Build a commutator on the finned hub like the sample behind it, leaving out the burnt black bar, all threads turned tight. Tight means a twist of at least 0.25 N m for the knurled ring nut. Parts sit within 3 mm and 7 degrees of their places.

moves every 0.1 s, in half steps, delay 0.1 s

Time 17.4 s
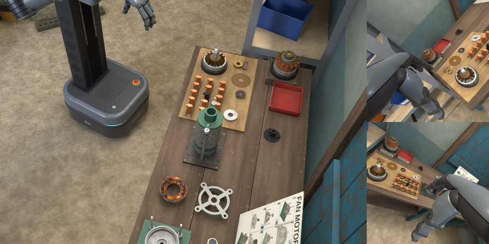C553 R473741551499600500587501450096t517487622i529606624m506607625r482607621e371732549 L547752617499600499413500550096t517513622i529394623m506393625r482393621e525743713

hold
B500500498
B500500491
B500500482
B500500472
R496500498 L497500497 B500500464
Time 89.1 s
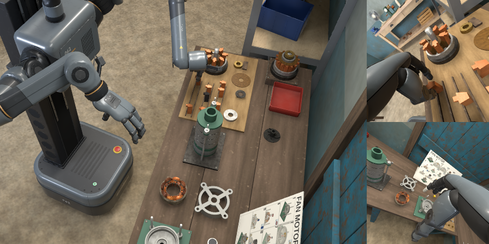C553 R471741428499600500592501460096t517487622i529606624m506607625r482607621e369732415 L535820554500600500497500400011t517474623i525436625m506456575r487460567e499717591

Lt500497500i500505500
Lt500496500
Lt500496500i500504500
Lt500496500i500505500
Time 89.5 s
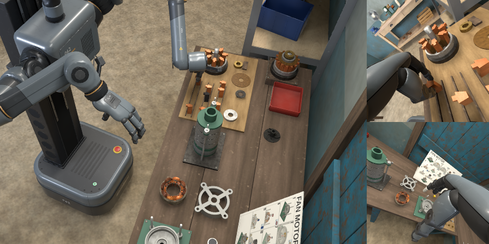C553 R471741428499600500592501460096t517487622i529606623m506607625r482607621e369732415 L535821554500600500497500400005t517470623i525441625m506456575r487460567e498716589

Lt500499500i500501500
Lt501496499i500504498m500500499r500500499
Lt501492498i499508497m500500497r500500497
Lt501491497
Lt501491497i499509497m500500497r500500497
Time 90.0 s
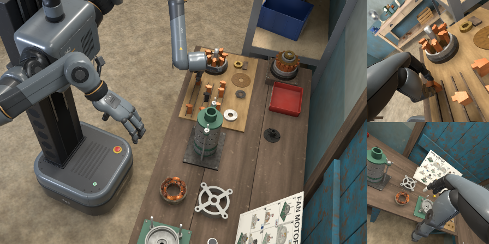C553 R471741428499600500592501460096t517487622i529606623m506607625r482607621e369732415 L535821554500600500497500400003t517469624i524442625m506456574r487460566e498716589

L500500500m500500497r500500497
Lm500500497r500500497
Lm500500497r500500497
L500498500
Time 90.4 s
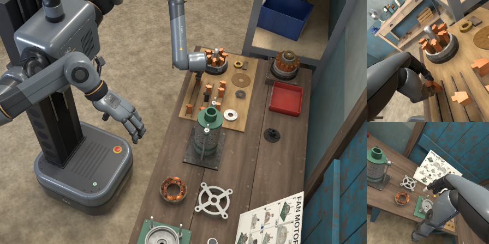C553 R471741428499600500592501460096t517487622i529606624m506607625r482607621e369732415 L535821554500600500497500400002t516468623i524443625m506456570r487460562e498716589

L500480500m500500497r500500497
L500458500
L500430500500502500500
L500408503500508500500m500500497r500499499
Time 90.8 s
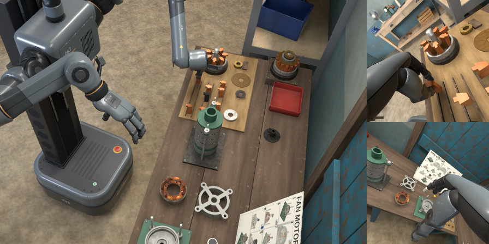C553 R471741428499600500592501460096t517487622i529606623m506607625r482607621e369732415 L535817554500600500497500400002t516468623i524443625m506456567r487460559e497714591

L505400516500526500500
L513404536500544500500
L524434562502554499500t503491498i499509497m500499499r500499499e459508612
L535470585502558499500e461550634
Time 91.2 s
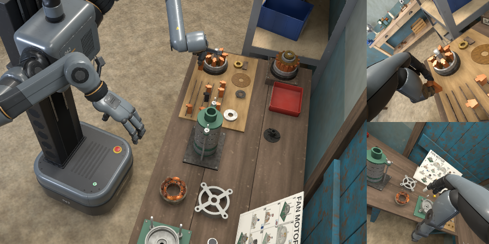C553 R471741427499600500592501460096t517487622i529606623m506607625r482607621e369732415 L537796558500600500478500402002t516468623i524443625m506456564r487459558e490706603

L542494600502556499500e453570633
L543500604500550497500e439568618
Re503504497 L541502603500548497500e426564603
L539504600500550497500
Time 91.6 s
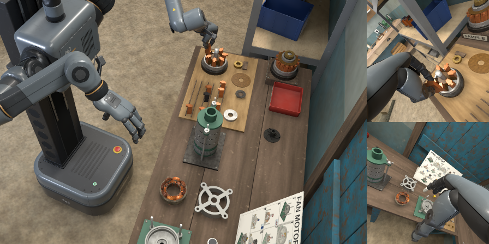C553 R471741428499600500592501460096t517487622i529606623m506607625r482607621e369731415 L545792578501600500441501419003t516468623i524443625m506455563r487458557e479719630

L531530577500548497500
L521558552500542497500
L511562527500526497500
L503548507499510498500
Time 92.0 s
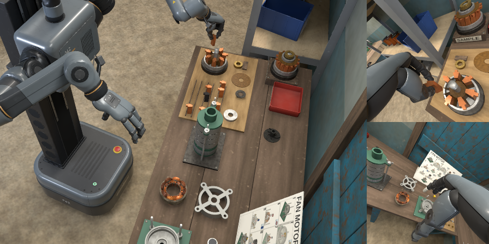C553 R471741428499600500592500460096t517487622i529606623m506607625r482607621e369732415 L552798595503600500417502444003t516468623i524443625m506455563r487458557e466728644

L502526499
L500508497500500500500
hold
hold
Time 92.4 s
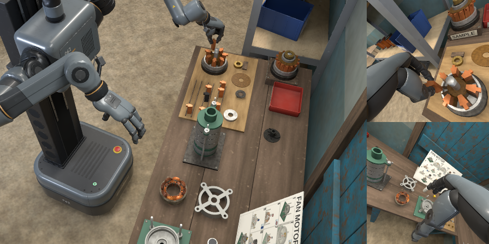C553 R471741427499600500592501460096t517487622i529606623m506607625r482607621e369732415 L553805596503600500415503448003t516468623i524443625m506455563r487458557e466728644

L501502502499500498500
L501506502497502497500
L500512500
L500518497
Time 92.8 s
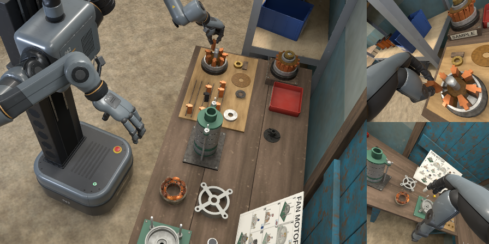C553 R471741428499600500592501460096t517487622i529606623m506607625r482607621e369732415 L553805596504600500414503448003t516468623i524443625m506455563r487458557e466729644

L502518493
L503514488
L502512490
L501514494
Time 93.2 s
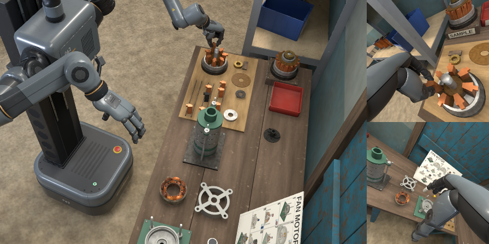C553 R471741428499600500592501460096t517487622i529606624m506607625r482607621e369732415 L554809595504600499414503449003t516468623i524443625m506455563r487458557e468729643

L500516500
L498518501
L498516501
L500510500
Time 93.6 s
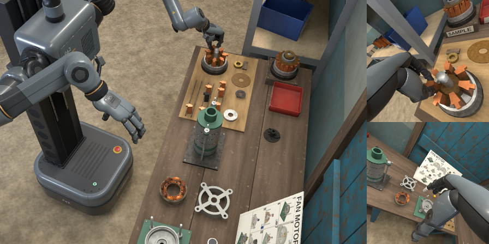C553 R471741428499600500592501460096t517487622i529606624m506607625r482607621e369732415 L554813594504600499414503449003t516468623i524443625m506455563r487458557e470729642

L500504500
hold
hold
hold
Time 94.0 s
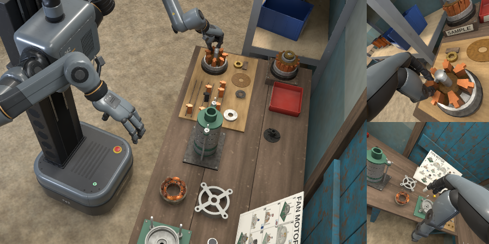C553 R471741428499600500592500460096t517487622i529606623m506607625r482607621e369732415 L554814594504600499414503449003t516468623i524443625m506455563r487458557e471729641

Lt502496499i500505498
Lt500499500i500500501
Lt500501500i500499500
Lt500502500i500498500
Lt500502500i500498499
Lt500503500i500497500
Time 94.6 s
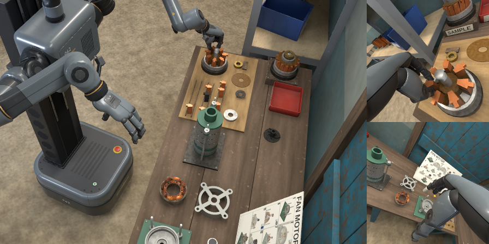C553 R471741428499600500592501460096t517487622i529606623m506607625r482607621e369732415 L554814594504600499414503449005t516469623i525441625m506455563r487458557e471729641

Lt500510500i501490500m500501504r500501504
L500500500502500499500t501512500m500502507r500501505
Lt501512500m500501508r500501505
Lt501511500m500500507r500500506
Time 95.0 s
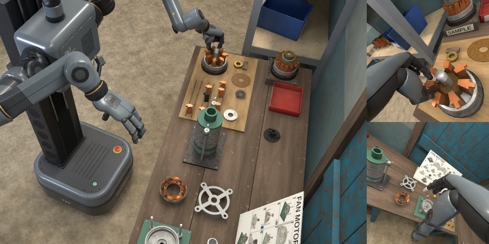C553 R471741428499600500592501460096t517487622i529606624m506607625r482607621e369732415 L554814595505600499414504449013t516474623i525433625m506456567r487459560e471729641

Lt501510501m500500505r500500505
Lt502510501m500500503
Lt502510501
L495500494t502510501
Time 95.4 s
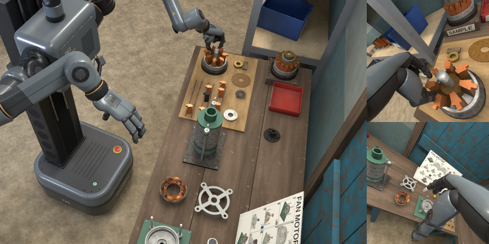C553 R471741428499600500592501460096t517487622i529606623m506607625r482607621e369732415 L554814595505600500414504449018t516478623i526430625m506457574r487459566e471729641

L495488494
L497468493
L499448480500490500500t502509501m500500501
L504434463500474500500
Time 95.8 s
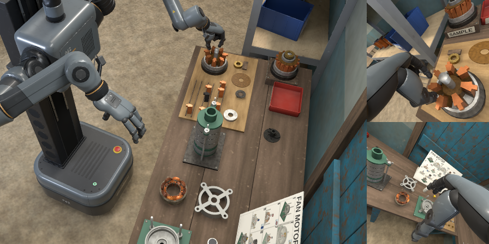C553 R471741428499600500592501460096t517487622i529606623m506607625r482607621e369732415 L554810595505600499415504448022t517482623i526430625m506456574r487459566e469729642

L511442437500458503500t500500501e561486454
L518468411501448504500t499492500e593484418
L521492396501444504500t498491500e605484388
L524496389501444502500t499493499e595488375
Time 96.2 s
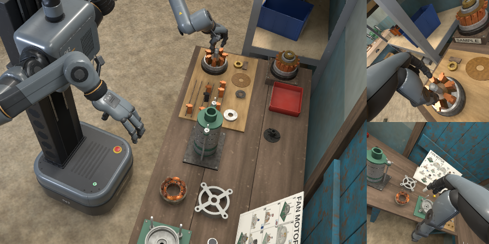C553 R470741428499600500591500460096t517487622i529606623m506607625r482607621e369732415 L556801583503600500432502427025t518485624i526430625m506456575r487459566e481726632

R500500500 L519504393501444502500e581502371
L517514397501442502500t500498500e567516367
L517528407498442501500t500499500e553528371
L514548425498446501500
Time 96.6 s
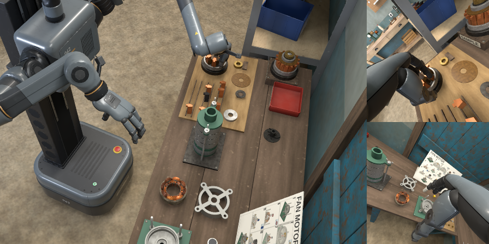C553 R471741428499600500591500460096t517487622i529606624m506607625r482607621e369731415 L560803556501600501474501403018t517478624i526430625m506456575r487459566e499726604

L508556453498460501500
L504548479498480501500
L502530496
L500512500
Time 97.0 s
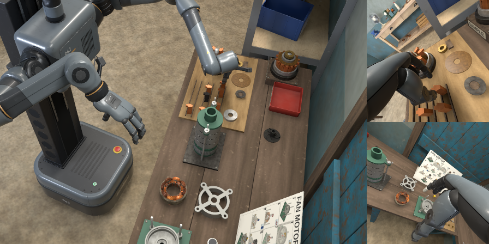C553 R471741427499600500592501460096t517487622i529606624m506607625r482607621e369731415 L562814548499600500499500400017t517477624i526430625m506456575r487459566e504735587

R497500500
hold
hold
hold
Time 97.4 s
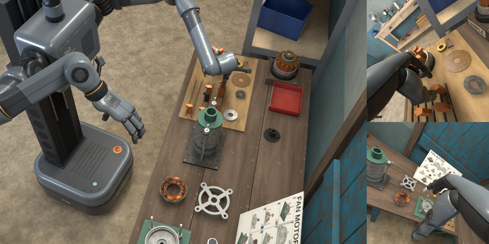C553 R471741428499600500592501460096t517487622i529606624m506607625r482607621e368731415 L561815548499600500498500400017t517477624i526430625m506456575r487459566e505736586

L499514498499502498500t500495500i500505500
L500528497499504498500
L499530498i500505500
L500522500t500496500i500506500
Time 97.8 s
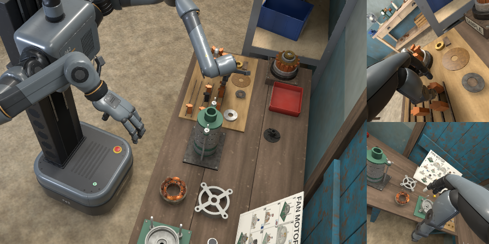C553 R471741428499600500592501460096t517487622i529606623m506607625r482607621e368731415 L562818547500600500497500400011t517473624i525434625m506456575r487459566e505737586

L500512500t500496500i500505500
Lt500496500i500506500
Lt500496500i500506500
Lt500496500i500506500
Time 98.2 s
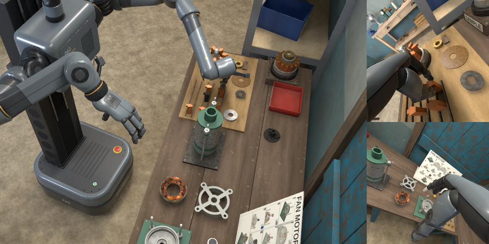C553 R471741428499600500592501460096t517487622i529606623m506607625r482607621e368731415 L562820547500600500497499400005t517469624i525440625m506456575r487459566e505738586

L500500500t500499499i500503499
Lt501495498i500505497m500500498r500500499
Lt501493498i500506497m500500497r500500497
Lt501492498i499507498
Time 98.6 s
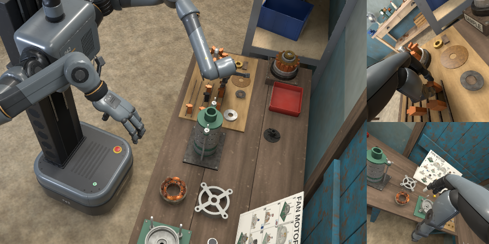C553 R471741428499600500592501460096t517487622i529606623m506607625r482607621e368731415 L562821547500600499496499400003t517469623i524443625m506456574r487459566e505738586

L500496500m500500497r500500497
L500478500m500500497r500500497
L500456500500502500500i499507497m500500497
L498434501500506500500t502492498m500500497r500500497
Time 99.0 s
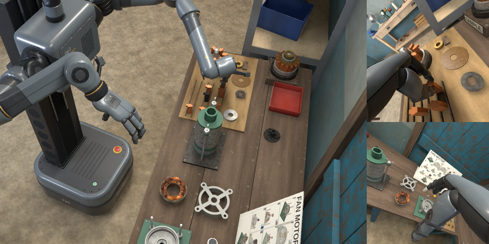C553 R471741428499600500592501460096t517487622i529606624m506607625r482607621e368731415 L562818547500600500496500400002t516468623i524443625m506456570r487459562e505738586

L498424504501514502500i499508497m500500497r500500497e489456519
L501430507500538500500t502491498m500500497
L500448513502562499500i499509497m500500497r500499498
L501462520502574499500m500500497r500499498
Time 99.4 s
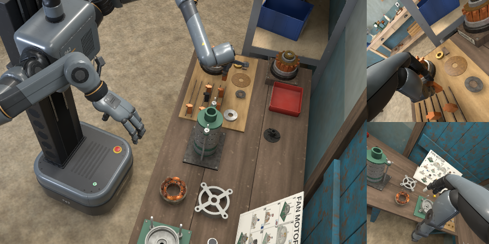C553 R471741427499600500592501460096t517487622i529606624m506607625r482607621e368731415 L562803548500600500475500403002t516468623i524443625m506456567r487459559e503729591

L503472526500576500500
L502480532500576500500e462480587
Re505506496 L503486536499576498500m500499499r500499499e455488590
L504494543499576498500e447500594
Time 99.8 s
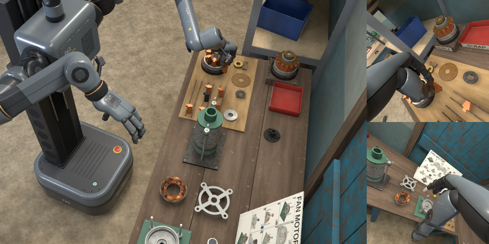C553 R471741428499600500592501460096t517487622i529606624m506607625r482607621e368731415 L563798553501600501432501427002t516468623i524443625m506456564r487458557e496724609

L504500550499576498500e442508590
L505500555499576498500
L505500555499576498500
L505500555499576498500
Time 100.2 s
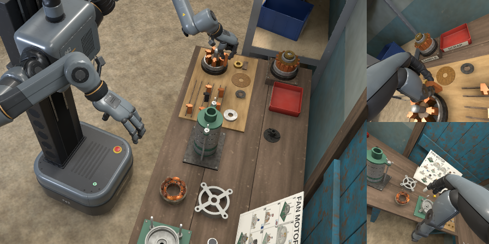C553 R471741428499600500592501460096t517487622i529606623m506607625r482607621e369732415 L564797565502600499401502483002t516468623i524443625m506455564r486457556e484725629

L507500553497576500500
L507500551498570501500
L508500545500562500500
L507500543499558498500
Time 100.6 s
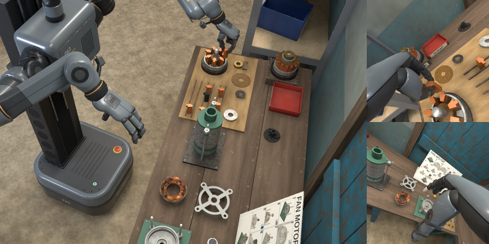C553 R471741428499600500592501460096t517487622i529606623m506607625r482607621e369732415 L565797576502600498407502536002t516468623i524443625m506455564r486457556e472727640

L506500546497554500500
L506500546500552500500
L506508539500536500500
L504514530500518500500
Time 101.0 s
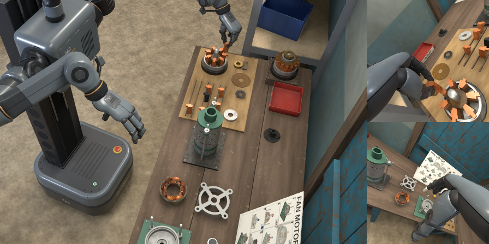C553 R471741428499600500592501460096t517487622i529606623m506607625r482607621e369732415 L567797585501600496425503566002t516468623i524443625m506455564r486457556e471727641

L501512517500508500500t503491498
L499504506
hold
hold
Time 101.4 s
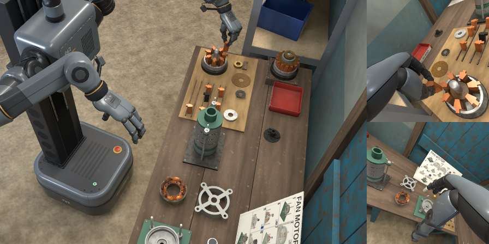C553 R471741428499600500592501460096t517487622i529606623m506607625r482607621e369732415 L567800589501600496431504572002t516468623i524443625m506455564r486457556e472727640

L497502500504498502500
L497506500505500503500
L499516498504500502500
L500526500
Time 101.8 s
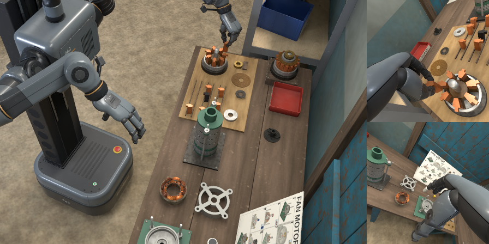C553 R471741428499600500592501460096t517487622i529606624m506607625r482607621e369732415 L567800589500600498431502572002t517468623i524443625m506455564r486457556e472727640

L497530500
L497530500
L492524496
L488516494
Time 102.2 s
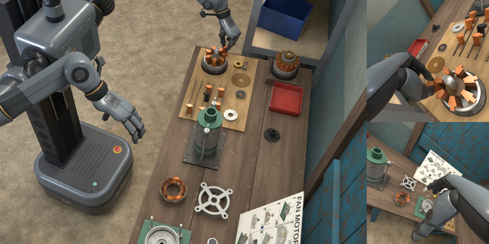C553 R471741428499600500592501460096t517487622i529606623m506607625r482607621e369732415 L567807588500600499431501572002t517468623i524443625m506455564r486457556e473728639

L489508496
L496504498
L499506498
L500508500
